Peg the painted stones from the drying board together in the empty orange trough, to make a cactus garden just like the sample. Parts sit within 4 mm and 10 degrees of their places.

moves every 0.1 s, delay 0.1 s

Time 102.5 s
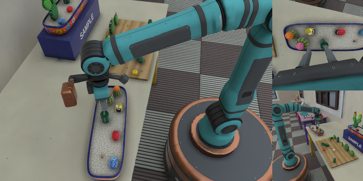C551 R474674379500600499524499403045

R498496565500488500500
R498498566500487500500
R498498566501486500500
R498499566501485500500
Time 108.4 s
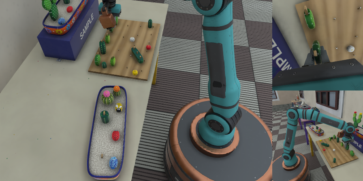C551 R468692519499600500598501481020

R503472446
R503481438500498500500
R503486435
R503489434500498500500
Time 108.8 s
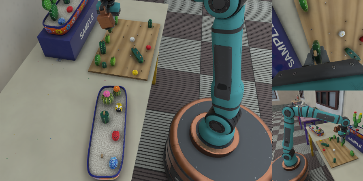C551 R469681499500600501598501482020

R503490434
R504489433499498500500
R504489433499498500500
R504489433
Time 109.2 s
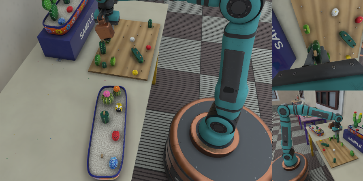C551 R470678475500600501599500484020

R503490434500498500500
R503490434500498500500
R503490434499498500500
R504489434499498501500
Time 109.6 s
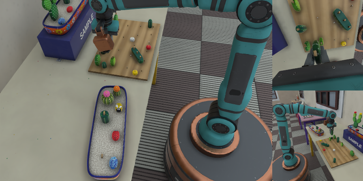C551 R470675454500600501599500487020

R504489434499498501500
R503489434500497500500
R503490434
R503490434499498500500
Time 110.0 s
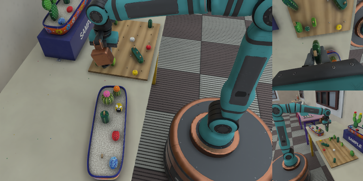C551 R472671427499600501599501490020

R503490434499498500500
R503490434499497500500
R503489434
R503489434499498500500
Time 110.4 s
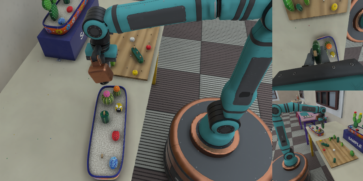C551 R472668403500600501600500492020

R503489434499498501500
R503491434499498500500
R503492434499498500500
R503495434499498500500
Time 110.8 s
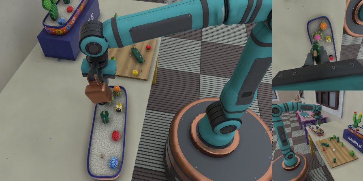C551 R473665378499600501600501495020

R503496434
R503500434499498500500
R503504434
R503512436500498500500
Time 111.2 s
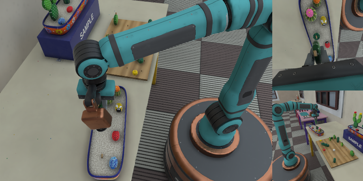C551 R474664354499600501600501497020

R503519439
R502529449
R502535461499499500500
R501534477
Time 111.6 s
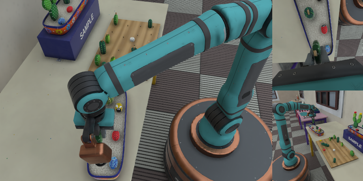C551 R475672333499600502600501498020

R501527489
R501517498
R501510500
hold
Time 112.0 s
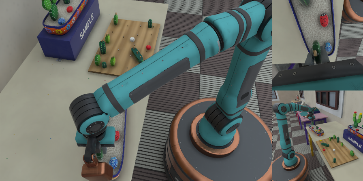C551 R475682329499600501600501499020

hold
hold
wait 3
R501498503
hold
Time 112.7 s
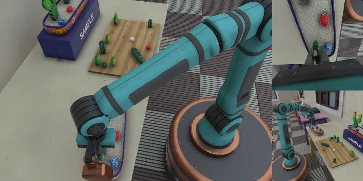C551 R475683329499600501600501499020

hold
hold
R501501501
R501503501
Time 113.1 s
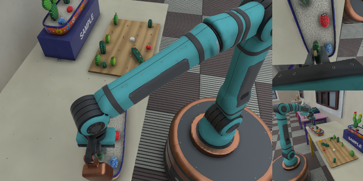C551 R475683329499600501600501499020

R501506501499500500500
R501507501
R501507501
R501507501
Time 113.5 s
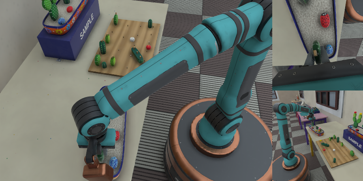C551 R475686329499600500600501499020

R501507501
R501504501
R501500501
R501499501
hold
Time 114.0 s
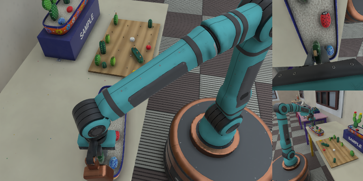C551 R475688329499600500600501499020

hold
R501499501500500500514
hold
hold
hold
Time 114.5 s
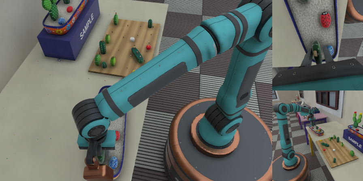C551 R475688329500600500600500499034

hold
hold
R501488501
R501477501
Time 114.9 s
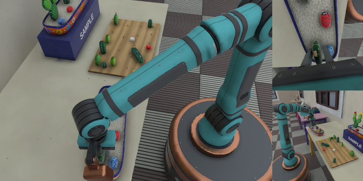C551 R475688329500600500600500499034

R501462501
R501455502
R500457512
R500466525
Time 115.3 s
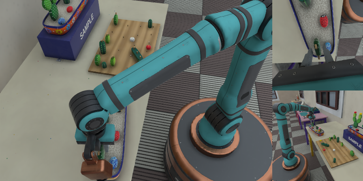C551 R475675330500600500600500499034

R500478543500501500500
R501489556
R500496565
R500499567500501501500
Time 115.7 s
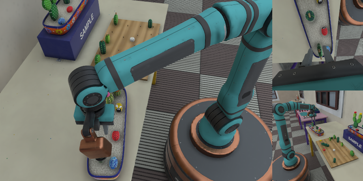C551 R475668346500600500600500498034

R499501567501502501500
R500502567501502500500
R499502568501502500500
R500502568
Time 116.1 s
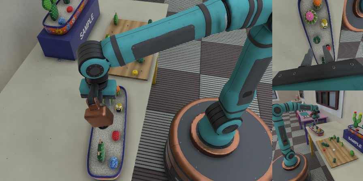C551 R474668370500600500600500496034

R500501568501502500500
R500501567
R499502567501502500500
R499502568
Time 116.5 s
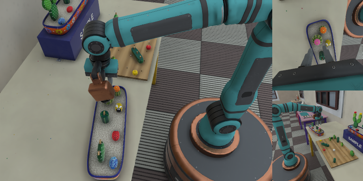C551 R474669394500600499600500494034

R500502568501502500500
R500502568501502500500
R499502567501503500500
R499502567
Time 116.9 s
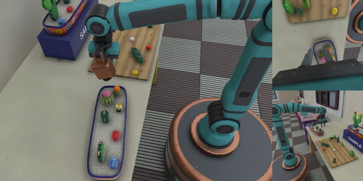C551 R474670419500600499600500492034

R499502567501502500500
R499502567501502500500
R499502568501502500500
R500502568501502500500
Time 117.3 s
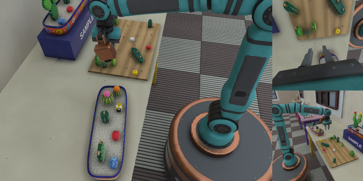C551 R473671443500600499599500489034

R499502567501502500500
R499502567501502500500
R499502567501502500500
R499502567501502500500
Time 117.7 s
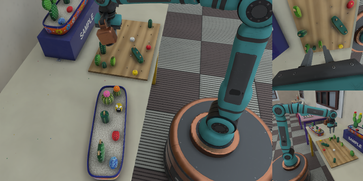C551 R473672468499600499599500487034

R499502567501502500500
R499502567501502500500
R499502567
R499502567501502500500
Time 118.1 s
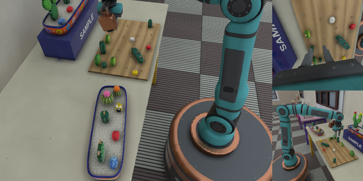C551 R473673493499600499599501484034

R499501566
R499502566501502500500
R499503566
R499505565
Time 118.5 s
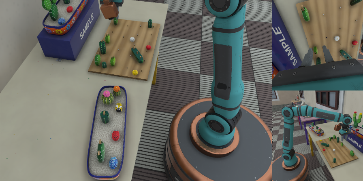C551 R473674517499600499598501482034

R499510561501501500500
R500516553
R500520537
R501520520
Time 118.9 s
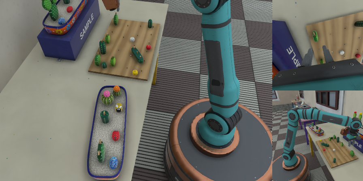C551 R472679539499600500598500482034

R500514506
R501508501
R500503500500501500500
R501501499
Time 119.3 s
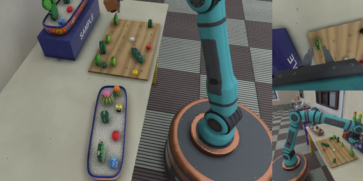C551 R472684543499600500598501481034

hold
hold
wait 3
R500498498
R500498497
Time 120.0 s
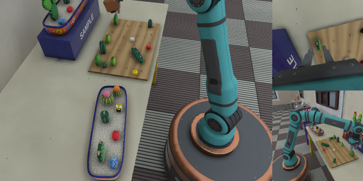C551 R472684543500600500598500481034

hold
hold
hold
R501511498500499500500
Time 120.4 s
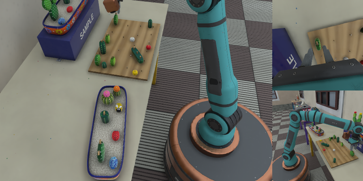C551 R472684542500600500598500481034

R502524498
R502533498
R501532499
R501524499
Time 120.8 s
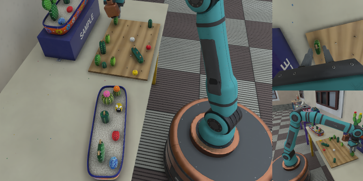C551 R472695542500600500598500481034

R501515498
R501506499
hold
hold
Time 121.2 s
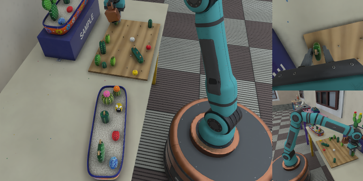C551 R472699542500600500598500481034

hold
R501498499501500500466
hold
hold
R500498499
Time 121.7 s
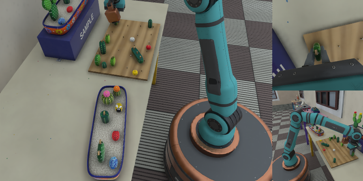C551 R473699542500600500598500481020

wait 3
R501489499
R501478497500501500500
R501465490501504500500
R501459480502508500500
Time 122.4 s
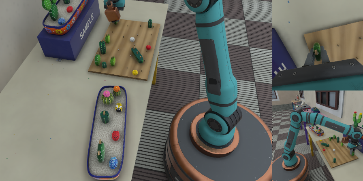C551 R473695541500600500598500481020

R501462465503512499500
R502468452503516499500
R503477442504519499500
R503483438504521498500
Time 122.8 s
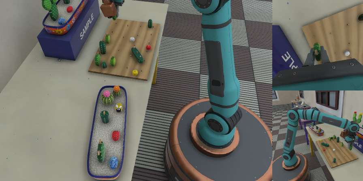C551 R473683528501600504594500465020

R503488437504522498500
R503491437504524497500
R504491437504526497500
R504491436504527496500
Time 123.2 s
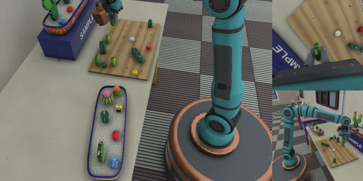C551 R473679505506599509579500439020

R504491436504528495500
R504491435504529495500
R504491435503531494500
R504491435503532494500
